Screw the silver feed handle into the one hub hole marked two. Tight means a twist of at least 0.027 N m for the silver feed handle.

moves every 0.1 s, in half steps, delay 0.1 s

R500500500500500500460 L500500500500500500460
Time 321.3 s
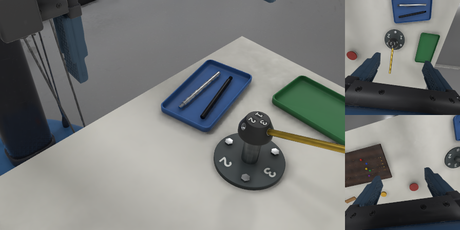C544 R466562320500600500577500564094e407526369 L538552362500600500577500564094e489514421

R502502504500492496460 L494512510500506500460
R504506507501478490460 L486528524500516500460
R507512512502462483500 L476554540500530500500
R511516517500446475460 L466574555500544500460
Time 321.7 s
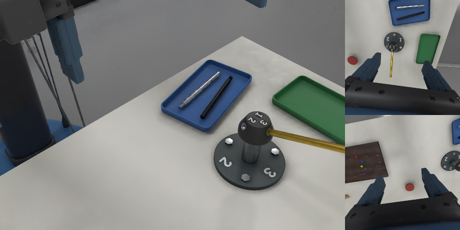C544 R466563321505600501569496572074e406528369 L536557365500600500582500557085e487518424

R512520518497438470460 L460586565500552500460
R514520517495438469473 L460590565500556500465
R514518517492438468500 L460592565500558500500
R514518517488438465500 L464590563500560500500
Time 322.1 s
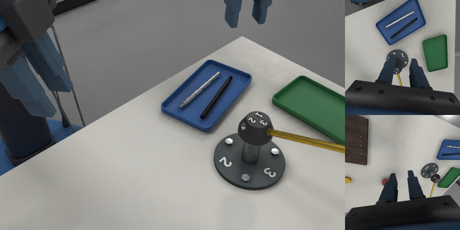C544 R469567325526596506527487595026e399533372 L528576379500600499598500520028e478533436

R514520517484440466500 L464586560502562499500
R514520517479442466500 L467582557502564499500
R511518517477444465500 L469578551500564500500
R512516518476444463500 L471572547500562500500
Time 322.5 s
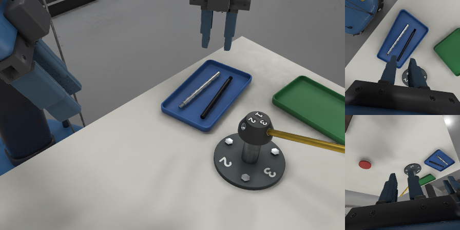C544 R473572328546588510480499598026e392539377 L520595392500600500596500472028e467543449

R512516518471446463500 L475560538500554500500
R511518517469450464500 L483544527500542500500
R513518516467452463500 L491524516500526500500
R513518516463452461500 L497510506
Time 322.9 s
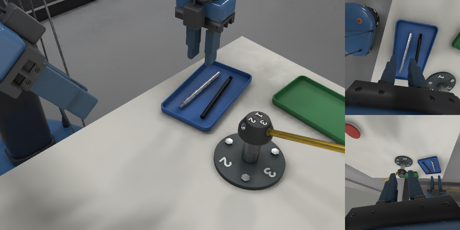C544 R475575332564575515447530579026e385543381 L515607399500600500579500439028e461547457

R511516517460456460500
R511514517458460459500
R510516519456462460500 L500498500
R510514518453464459500
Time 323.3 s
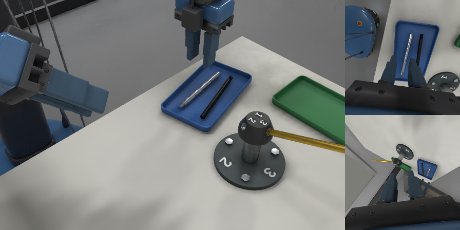C544 R478579336579558518441567545026e380546385 L515608399500600500578500438028e460547458

R508512514458470464500
R506510511467480472500
R504506507480490484500
hold
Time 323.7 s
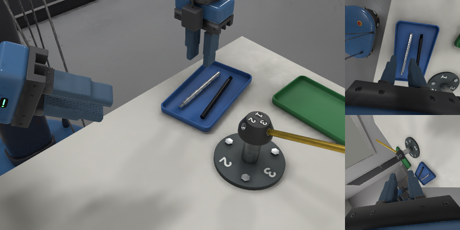C544 R480582339588543520454588513026e377547388 L515608399500600500578500438028e460547458

hold
L499504498
R505494502497498499500 L497528481
R512492501 L494552464500502500500
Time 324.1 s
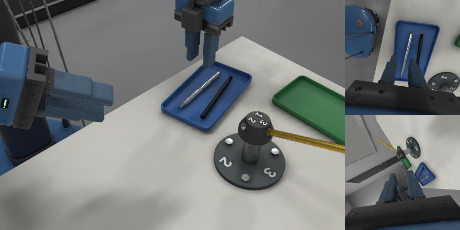C544 R480581339588542520455589511026e377547388 L515609399500600500578500438028e461547458

R508494498 L495558469
L496552484
L499540494
L499528498
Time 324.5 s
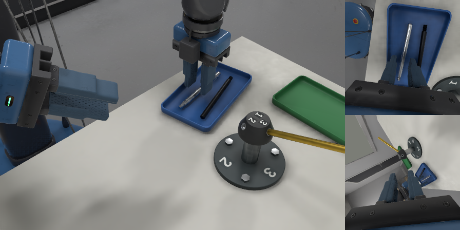C544 R481581339588542520455589510026e378547387 L514621393500600500578500437028e463546453

R499498503 L497514499
hold
hold
L500500500500500500472
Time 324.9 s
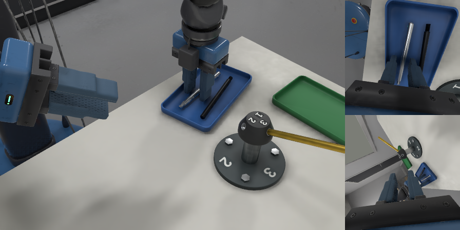C544 R481580339588542520455589509026e378547387 L514624393500600500578500437028e464545452

hold
hold
hold
hold
hold
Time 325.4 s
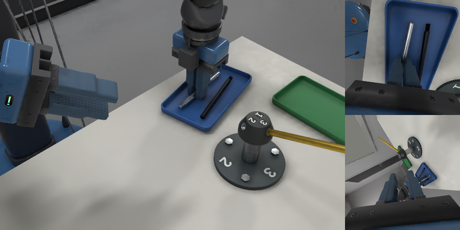C544 R481580339588542520455589510026e378547387 L514624393500600500578500437009e464545452

hold
hold
L501478497500496500500
L498454492501490502500
L496444484498470505500
